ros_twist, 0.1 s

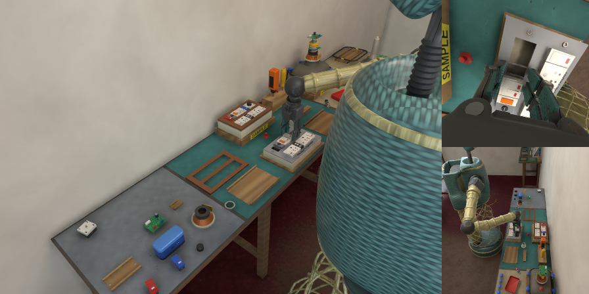R 422 -557 71, 1 -1 -100, -96 28 -1, 45. Camera 124 647 933, 38 -70 -61, -89 -44 -6

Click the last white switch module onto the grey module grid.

twist: {linear: {x: 0.000, y: -0.005, z: -0.053}, angular: {x: 0.00, y: 0.00, z: 0.00}}
gripper: {position: 0.035}
